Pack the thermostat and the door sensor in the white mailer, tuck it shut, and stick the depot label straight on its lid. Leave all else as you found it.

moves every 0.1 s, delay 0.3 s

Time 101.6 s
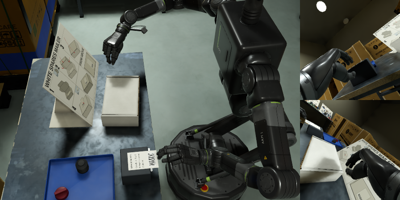C549 R455736515478587455461450423005t515537624i524556625m506557626r490540566l478539560e536703600 L512753396410542489542591505030t515476624i524431626m506430625r490460566l479461559e596706350

L494500499
hold
hold
L500499500t500495500i500506500m500505500
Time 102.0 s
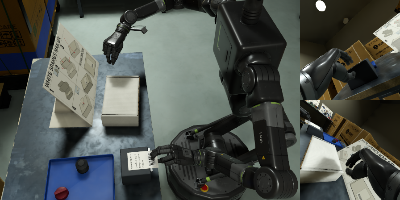C549 R455736515478587455461450423005t515537624i524556625m506557626r490540566l478539560e536703600 L506753395410542489542591505030t515476624i524431626m506430625r490460566l479461559e594708350

hold
Lt500495500i500506500m500505500
Lt500496500i500507500m500505500
Lt500496500i500506500m500505500
Lt500496500i500507499m500505500
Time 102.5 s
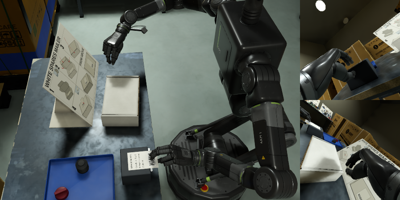C549 R455736515478587455461450423005t515537624i524556625m506557626r490540566l478539560e536703600 L505753395410542489542591505023t515472624i524435626m506434625r490460566l479461559e594708350

Lt500496500i500507499m500505500
Lt500496500i500506500m500505500
Lt500496500i500503500m500505500
Lt500495500i499499500m500505500
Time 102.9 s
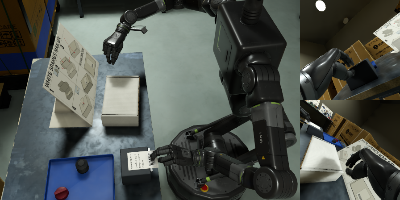C549 R455736515478587455461450423005t515537624i524556625m506557626r490540566l478539560e536703600 L505753395410542489542591505012t515468624i524442626m506440625r490460566l479461559e594708350

Lt500495500m500505500
Lt500495500m500501500
L499495500t500498500i500502500m500502499
L498487500t501494497i500505498m500505497r500500499l500500499
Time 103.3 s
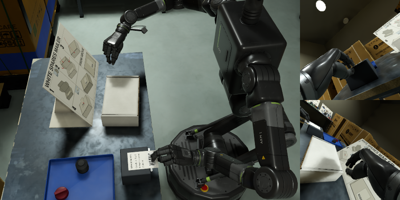C549 R455736515478587455461450423005t515537624i524556625m506557626r490540566l478539560e536703600 L505753395410542489542591505002t515463624i524446626m506445625r490460566l479461559e594708350

L496477500t501488495i499508497m499508496r500500497l500500498
L495468500t502484493i498508496m499509495l500500497
L496463500i498506498m499507497r500500497
L496461500500501500500r500500497l501500497
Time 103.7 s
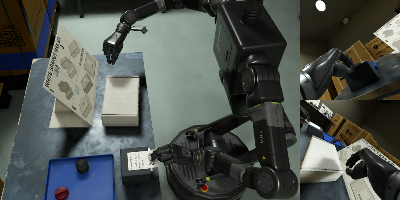C549 R455736515478587455461450423005t515537624i524556625m506557626r490540566l478539560e536703600 L505751395410542489542591505000t515460625i524446626m506447625r490460566l479461559e594707350

L494464503
L492467508i499507497r499500497l501499498
L488476518r499500497l500500498
L483486531e483528508
